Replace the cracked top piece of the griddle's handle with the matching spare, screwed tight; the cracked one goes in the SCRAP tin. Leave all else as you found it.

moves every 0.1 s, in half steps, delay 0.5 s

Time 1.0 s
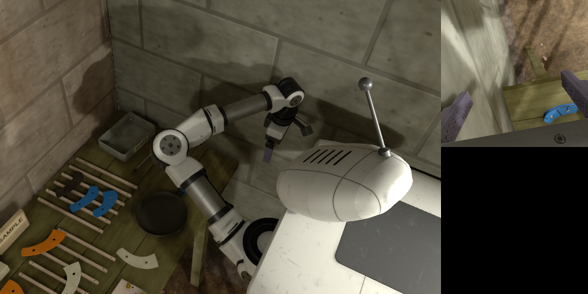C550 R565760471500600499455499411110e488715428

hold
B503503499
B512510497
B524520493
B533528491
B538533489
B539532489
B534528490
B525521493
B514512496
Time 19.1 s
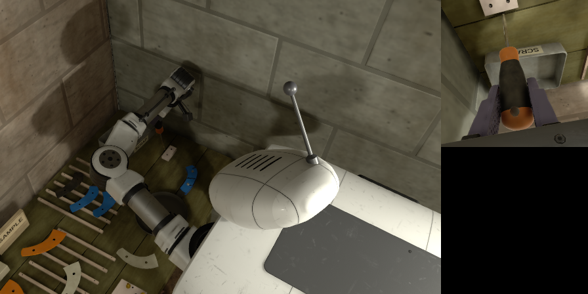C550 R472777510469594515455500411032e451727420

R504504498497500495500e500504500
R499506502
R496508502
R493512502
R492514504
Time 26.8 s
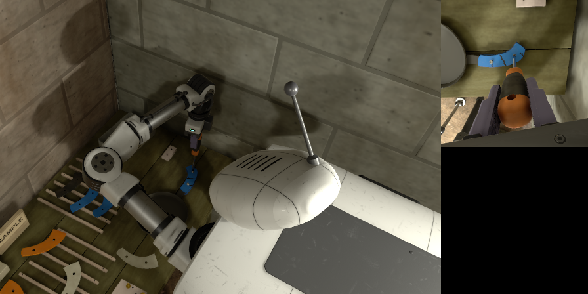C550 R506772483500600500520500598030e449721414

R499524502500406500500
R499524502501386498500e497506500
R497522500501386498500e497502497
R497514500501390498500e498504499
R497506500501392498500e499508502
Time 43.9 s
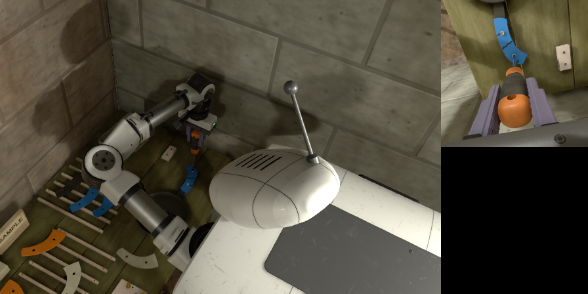C550 R505771483500600500407500537030e449717413

R500504497501382498500e498502499
R501504498500382500500
R501502498500392500500e497510503
R501498498500440500500
R500492500500498500500
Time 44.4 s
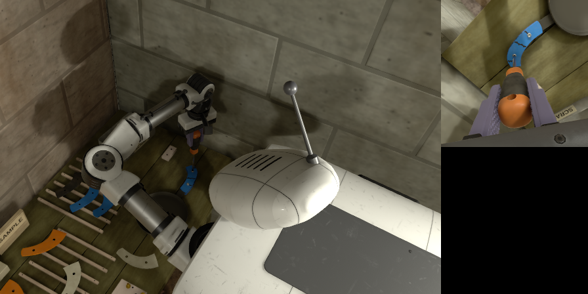C550 R505771483500600500424500435030e449717413

R500490500498554499500
R500494500497594500500e496522507
R500500500499610502500e498516506
R500500500499614502500
R500500500497614500500e496524507
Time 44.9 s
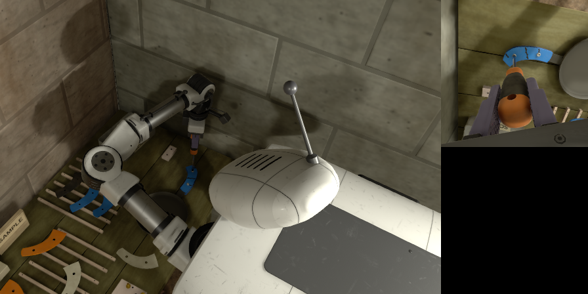C550 R505771483500600500493500400030e449718413

R500500503497614500500
R500500503498614499500e498526509
R500500500500616500500e499514504
R500500500499616502500e500494497
R500500500499614502500e500494497
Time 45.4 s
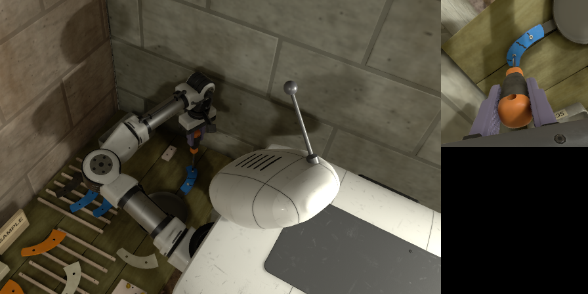C550 R505770483500600500418500443030e448723415

R502500501497614500500e500506503
R500500500498614499500e501494498
R500498500500614500500e500496497
R500498500500616500500e499508502
R502500501499616502500e500498500
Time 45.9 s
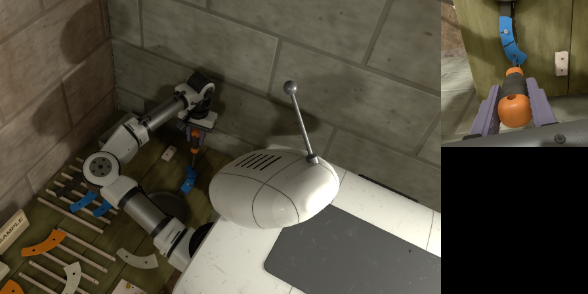C550 R505770483500600500410500544030e448727416

R500500500499614502500e500492497
R501500498499614502500
R500500500498616499500e498496496
R500500500497616500500e499488494
R498498499499614502500
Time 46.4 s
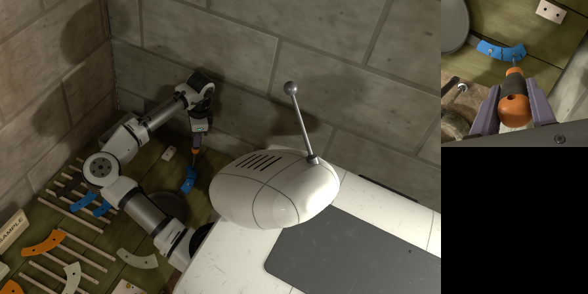C550 R505770483500600500494500600030e448728416

R500500500497614500500e500502500
R499502502498608499500e501488496
R500498500500568500500
R501500498500524500500
R500500500500504500500
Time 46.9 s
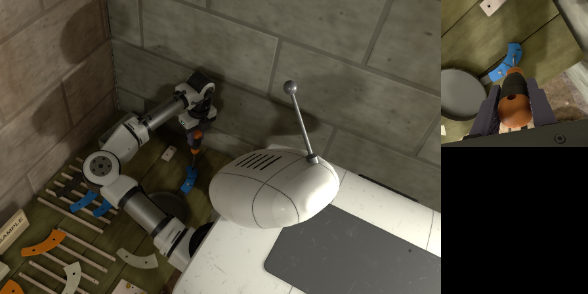C550 R505770483500600500585500553030e448726416

hold
hold
R498506499
R500512497500492500500
R500510500500452500500e500492497
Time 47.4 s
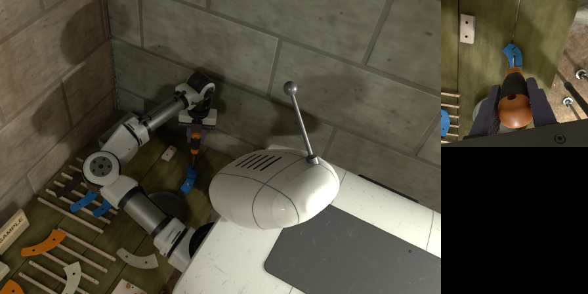C550 R505770483500600500600500494030e448727416

R502504501500410500500e504476495
R500504500500388500500
R500504500501382498500e505470491
R500504500501382498500
R500504500502382501500e506470492
R502504501500382500500
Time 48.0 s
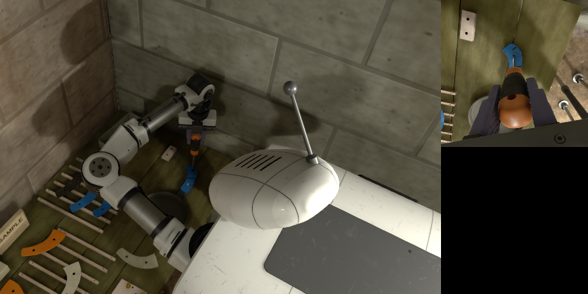C550 R505771483500600500600500509030e448726416

R500504500501382498500e501496498
R500504500501384498500
R500504500501384498500e499506502
R500504500500382500500
R500504500500382500500e499506502
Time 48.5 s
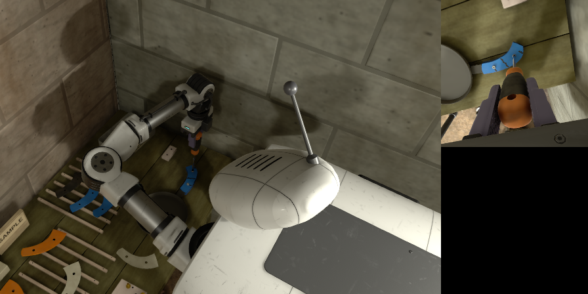C550 R505771483500600500541500591030e449719414

R498504499501382498500e497508500
R498504499501382498500
R498504499500382500500e499504502
R500504500500382500500
R498504499500382500500e500498500
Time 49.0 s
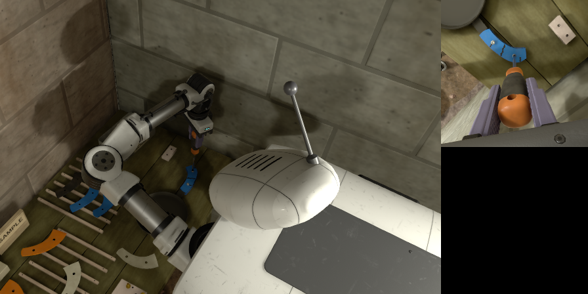C550 R505771483500600500439500579030e449717413

R498504499500382500500e500500500
R498504499500384500500
R500504497500384500500e499506502
R500504497500382500500
R500502497500392500500e500500500
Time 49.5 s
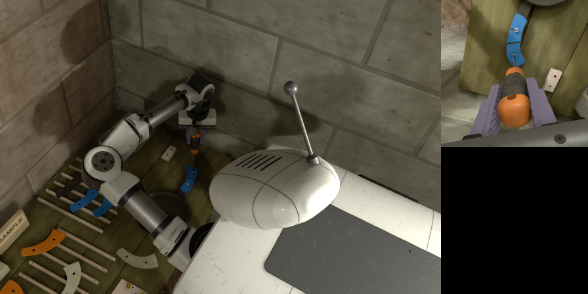C550 R505771483500600500401500483030e449718413

R500496500500440500500e496516505
R500492500500498500500
R500492500499556502500
R500496500499594502500e499510504
R500498500497612500500
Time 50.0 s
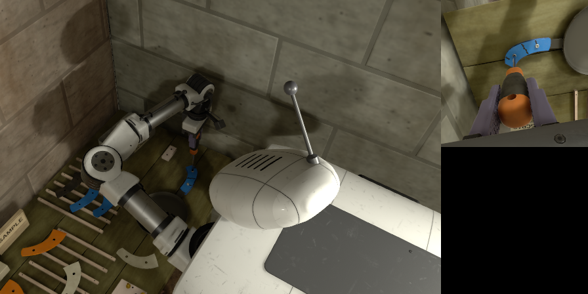C550 R505771483500600500469500405030e449717413

R500498500497614500500e496522507
R502500501497614500500
R502500501500614500500e498526509
R502500501500614500500
R499500502499614502500e500500500
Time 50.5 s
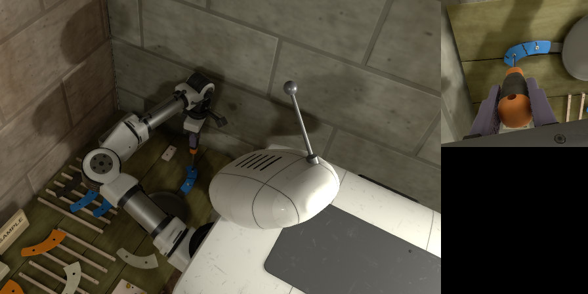C550 R505770483500600500458500409030e448721414

R499500502499616502500e503490500
R500500500497616500500e500500500
R502500501497614500500e502498501
R502500501499614502500e501492498
R501498498500614500500
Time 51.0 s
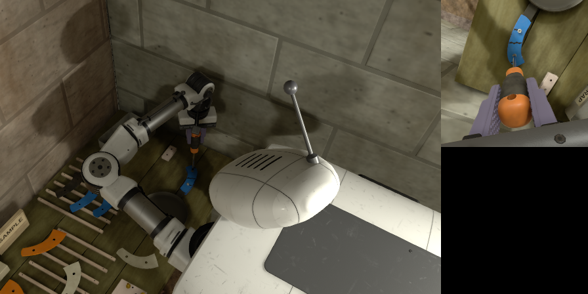C550 R505770483500600500400500492030e447728416

R501500498498616499500e498502499
R500500500497616500500e501492498
R500498500499614502500e500500500
R500500500500614500500e500502500
R500500500498614499500e500492497
